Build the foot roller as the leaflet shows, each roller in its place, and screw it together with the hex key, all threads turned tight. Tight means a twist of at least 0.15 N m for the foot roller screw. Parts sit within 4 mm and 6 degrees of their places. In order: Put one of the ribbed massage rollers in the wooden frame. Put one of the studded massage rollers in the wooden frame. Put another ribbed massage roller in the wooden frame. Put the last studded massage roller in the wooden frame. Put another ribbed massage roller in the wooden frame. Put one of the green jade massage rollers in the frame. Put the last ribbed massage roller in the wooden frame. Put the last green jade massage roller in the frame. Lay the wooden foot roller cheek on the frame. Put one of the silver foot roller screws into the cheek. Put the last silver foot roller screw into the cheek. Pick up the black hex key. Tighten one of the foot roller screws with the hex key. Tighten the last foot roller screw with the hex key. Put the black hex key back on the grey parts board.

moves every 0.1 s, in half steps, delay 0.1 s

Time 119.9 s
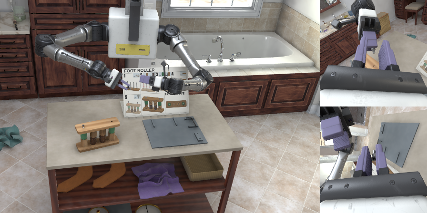C533 R479744654585550482448572455012e368704695 L496727658403499526522550584026e584750711

R466572481509492564500
R466568481508492563500
R465566479508492563500
R464568477507492564500e574472469
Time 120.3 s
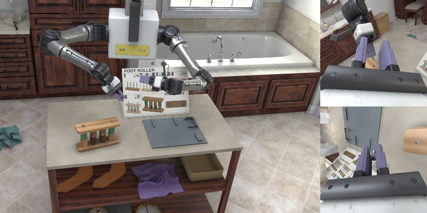C533 R472759649555583491423546455012e379697690 L496727658404499526522550584026e585751710

R464566480507492564500e581474470
R464566482507492561500e582488471
R469566482507492555500e583502473
R479562488505496538500e564510480
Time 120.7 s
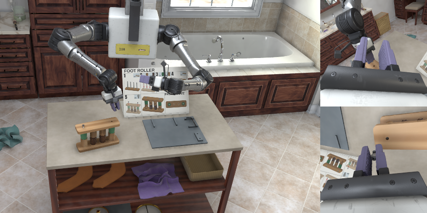C533 R464772645514599498413511452012e395695684 L496727658404499526522550584026e584751710

R488558495503498521500e540524485
R495540498e516522492
R500518500499498503500
hold
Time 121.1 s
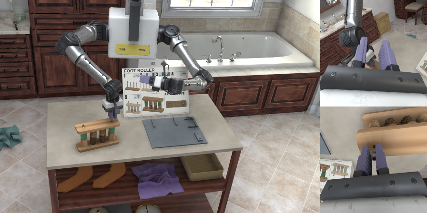C533 R462782644500600500413501450012e400698682 L496727658404499526522550584026e584751710

R500500500500500500500
R500500500
hold
hold
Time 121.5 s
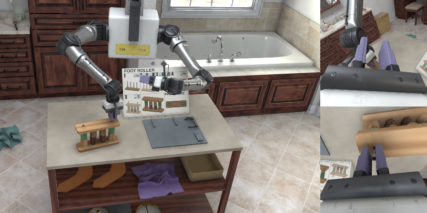C533 R462782644500600500413500450012e400698682 L496727658404499526522550584026e585751710

R500504500
R500508500
R500512500
R500512500
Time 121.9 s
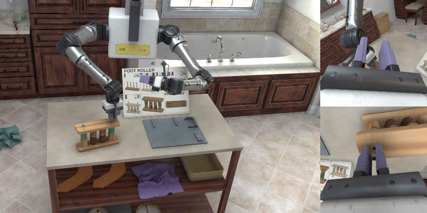C533 R462784644500600500413500450012e400699681 L496727658404499526522550584026e585751710

R500512500
R500512500
R500512500
R500512500
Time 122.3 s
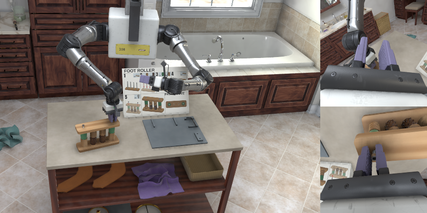C533 R462786644500600500413500450012e401701681 L496727658404499526522550584026e585751710

R500512500
hold
R500500500
hold
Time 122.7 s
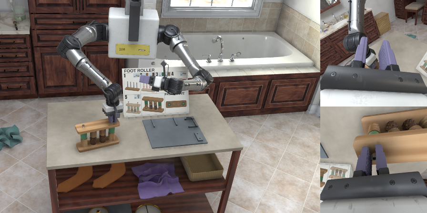C533 R462787644500600500413500450012e401701681 L496727658404499526522550584026e585751710

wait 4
R500500500500500500510
R500500500500500500509
hold
hold
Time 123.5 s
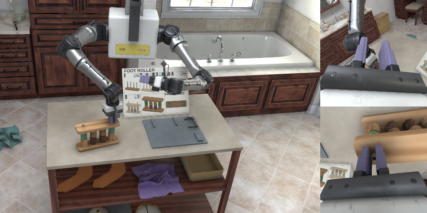C533 R462787644500600500413500450019e401701681 L496727658404499526522550584026e585751710

hold
hold
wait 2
R500482500 L515516508496502493500
R500464500 L532534516490504485500
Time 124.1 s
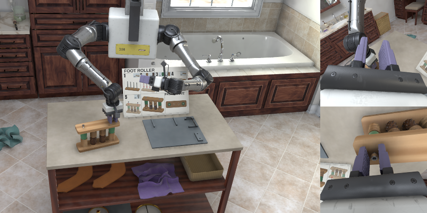C533 R462787644500600500413500450021e400701681 L496727658404500526523550584026e585750711

R502452499 L553556527485508474500
R501458502 L569574536479512466500
R501470502 L583588542476514460500
R501488502 L591594545475514457500
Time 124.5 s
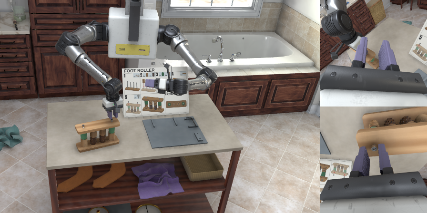C533 R462778644500600500413500450021e399696682 L508740664408522531538554575026e596748718

L593596546474514455500
L595596545474514455500e559476552
L596596542474514455500e555476553
L596594542474514455500e549478554
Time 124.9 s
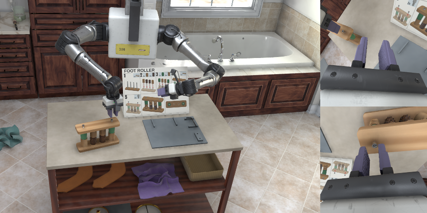C533 R462777644500600500413500450021e399696682 L528760673423555532561551561026e608744729

L596594542474514455500
L596592542474514455500
R500500500 L596592542476514456500
L598592541475514454500
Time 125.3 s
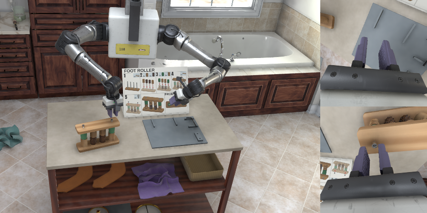C533 R462777644500600500413500450021e399696682 L548779682448582525581538545026e617741741

L597590539474514455500
L596588538475514457500
L592584538475512459500
L584576535476512460500
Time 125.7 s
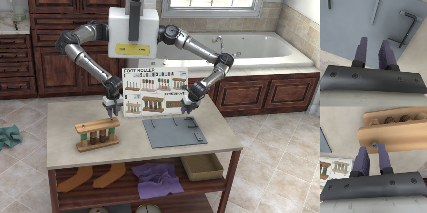C533 R462777644500600500413500450021e399696682 L568798690478597512594517531026e622739754

L567558528481510469500
L547540519487506478500
L527522509494504487500
L511510504497502495500
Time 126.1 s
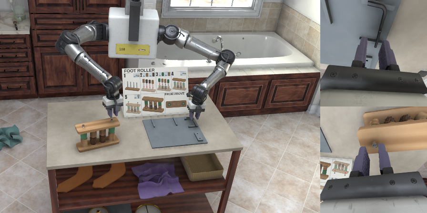C533 R462777644500600500413500450021e399696682 L581809696499600501597501524026e625738760

L502502499
hold
hold
L500518500
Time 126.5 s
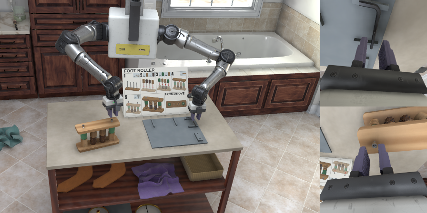C533 R462777644500600500413500450021e399696682 L581810696500600500597500523026e625738760

L500536500500498500500
L498546501
L500544500500500500474
L500530500
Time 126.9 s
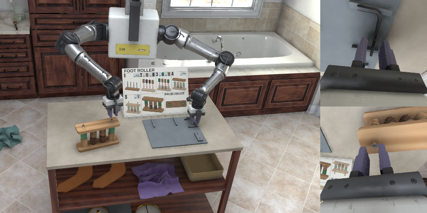C533 R462777644500600500413500450021e399696682 L581818696500600500597500524026e623742759

L500514500
hold
hold
hold
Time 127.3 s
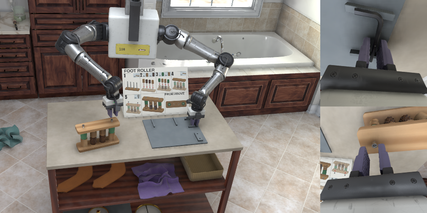C533 R462777644500600500413500450021e399696682 L581820696500600500597500524008e623743759

hold
hold
hold
R502490504498504496507 L500476500e506482499
R505480506499508494500 L500450500
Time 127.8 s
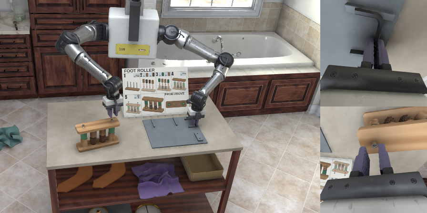C533 R462777644500600500413500450021e398696683 L581820696500600500597500524006e623741759

R508466512499512489500 L496422497500498500500
R511458514497516486500e475476512 L488406495504496503500
R514448520497520479500e470466517 L469400486506492508500
R517442521496522478500 L447408474510488511500
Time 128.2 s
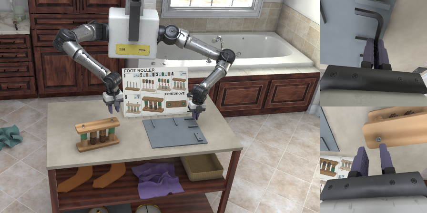C533 R464770646509600498409507459028e393691685 L580803695499600501597501526006e625735759

R515436522496522478500 L426420463512482516500
R515436522496524478500 L415432457516478519500
R515436522498524477500 L410438457517478521500
R518436523498524477500 L410438457514478520500
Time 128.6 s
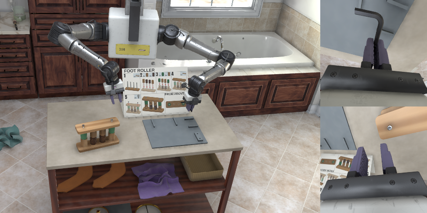C533 R467757651524597492406521474028e386685690 L564787688486599509592509539006e620737746

R518436523498524477500e472468525 L412438456514476520500
R518434523495524476500e475464526 L412438456516476519500
R515434522495524476500e475468526 L411436454517478521500
R515434522496522478500e477468527 L409436455515478522500
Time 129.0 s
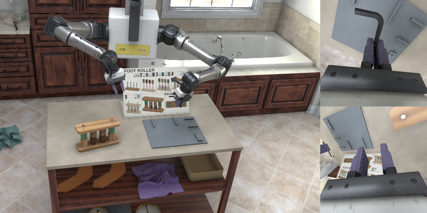C533 R471743656538591483408537490028e380678695 L546774679471594517582516555006e611739731

R515436522498522477500 L409438455514476520500
R517436521498524477500 L410438457514476520500e450492438
R514436520496524478500 L412436456514478520500
R517434521496524478500 L413436453514478520500
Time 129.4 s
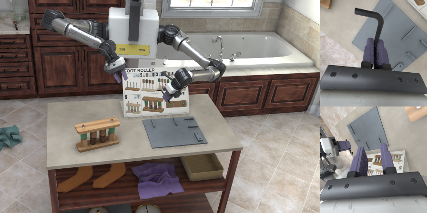C533 R474729660549583474414552504028e376671700 L527760669454587520569520570006e600738717

R522440518495524476500 L411436454514478520500
R528450513495522476500e504468518 L411436454515476522500
R534476501498518481500e521476503 L414436455514476520500
R537502489498512487500 L418438455514478520500
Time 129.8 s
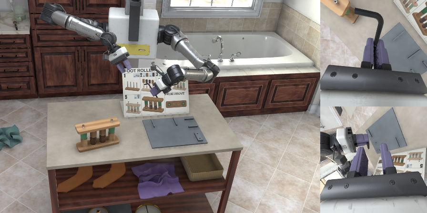C533 R479718663557573462426565515028e377665704 L509747660439577520553520582006e588736707

R532518484499506494500 L431450464512482516500
R521518488 L449464474508486512500
R510512493 L472480487504492507500
R505506497 L488492495
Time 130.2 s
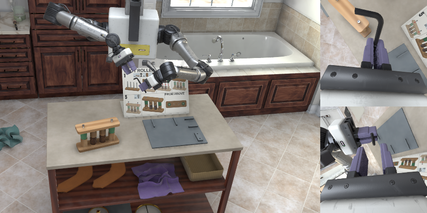C533 R485721661558571460429568518028e382666700 L495738653430569518541518589006e579734701

L499498498
hold
L500500500
hold
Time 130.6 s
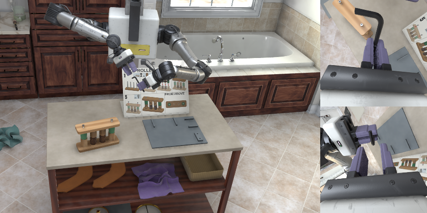C533 R485721661558571460429568518028e382666700 L495737653429568518541519589006e579734701

R501502497
R508510494
R516520488
R523528484500502500500
R527532482
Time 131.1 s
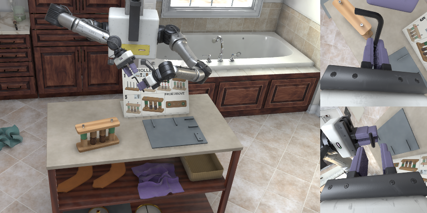C533 R487724659558571460429568518028e386668697 L495737653429568518541519589006e579734701

R525530483e531510481
R520524486500500500472
R511514490
R505508496
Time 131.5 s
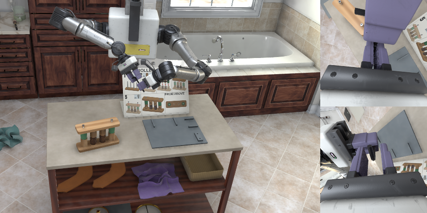C533 R492730655557571459429568518028e391670694 L495737653429568518541519589006e579734701

hold
hold
hold
hold
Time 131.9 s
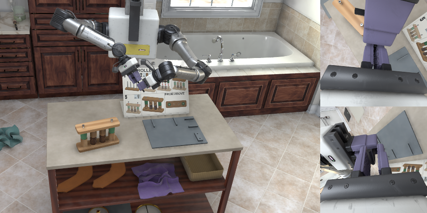C533 R492730655557571459429568518008e391670694 L495737653429568518541519589006e579734701

hold
hold
L500500500500500500520
hold
hold
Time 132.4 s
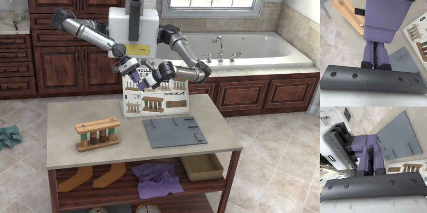C533 R492730655557571459429568518006e391670694 L495737653429568518541519589007e579734701

hold
hold
hold
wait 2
R494492505 L510490497
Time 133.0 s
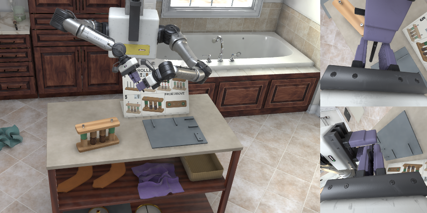C533 R492730655557571459429568518006e391670694 L495737653429568518541519589026e579734701

R486482511 L522480494
R477470516 L537470493
R469462519498498501500 L546470493
R459456526491486509500 L545476496
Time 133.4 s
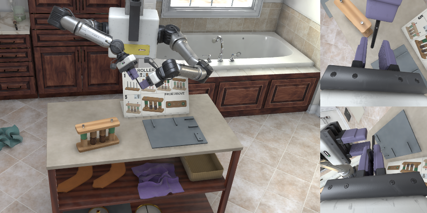C533 R488725658558571459429568518006e386668697 L502732651429568518541519589026e582731702

R453458527482472518500 L537488498
R460486515475452530500 L522496500
R472518498468436540500e480524496
R480538487466424543500e485560474 L503500501
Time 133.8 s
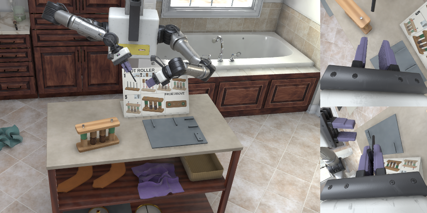C533 R480721661555575464417553482006e378667702 L507730651429568518541519589026e584731703

R481542485466420543500e486572467
R480546485466416543500
R480546483466410543500
R480548483466408541500
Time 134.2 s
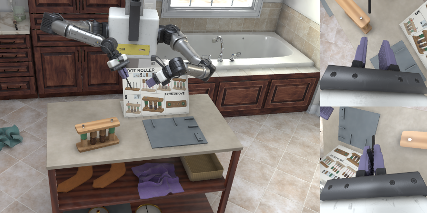C533 R476731658548584476434517426006e377679696 L507730651429568518541519589026e585731703

R479548484466404541500e511532481
R478550482467400538500e514528482
R478548482471398536500e520526481
R478548482475396535500e518528482
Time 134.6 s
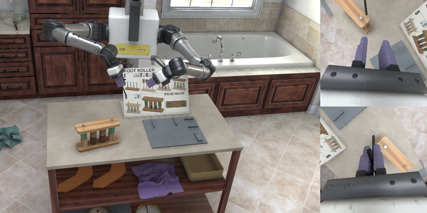C533 R471741655537592487498487401006e380686692 L507730651429568518541519589026e585731703

R476548483476396534500e518530482
R476548483480394532500e523526482
R475548481484394530500e523528482
R477548480487394528500e523524484
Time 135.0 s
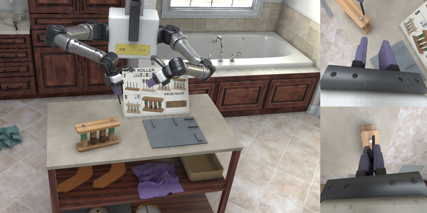C533 R466751651521598496570482431006e384692688 L507730651429568518541519589026e585731703

R478546482490392525500e525526483
R478542482492394524500e524522486
R480540485494398521500e521522488
R486536489497408517500e520516490
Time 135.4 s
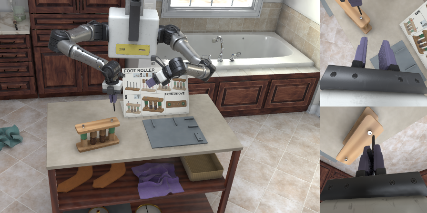C533 R461760647505600500600495499006e389697685 L507730651429568518541519589026e585731703

R490534494500430509500
R496528497500454504500
R496516497500478500500
R499506498
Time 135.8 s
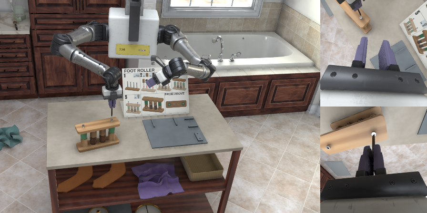C533 R460766646500600501593500536006e390700684 L507730651429568518541519589026e585731703

R500500500500500500500
hold
hold
hold
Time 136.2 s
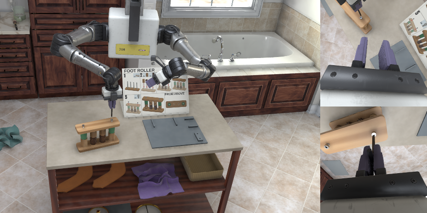C533 R460766646500600501593500536006e390701684 L507730651429568518541519589026e585731703

R501502497500484500500
R501506497500468500500
R503510496500452500500
R503512496500444500500e504506498
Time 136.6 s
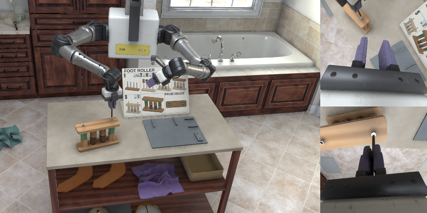C533 R460767646500600501584500554006e391702684 L507730651429568518541519589026e585731703

R501512497500448500500
R501508497500462500500
R499506498500480500500
hold
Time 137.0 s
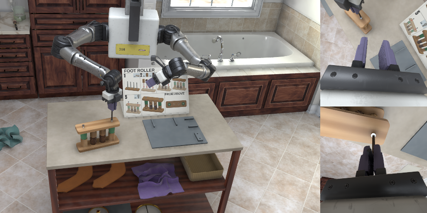C533 R461769645500600501566500575006e391703683 L507730651429568518541519589026e585731703

R500502500
hold
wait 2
R500502500
R500506500
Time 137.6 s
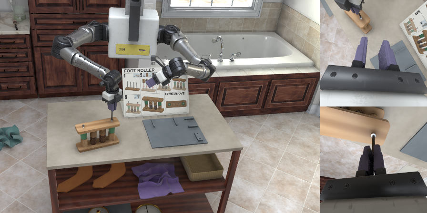C533 R461769645500600501566500575006e391704683 L507730651429568518541519589026e585731703

R500510500
R500508500
hold
hold
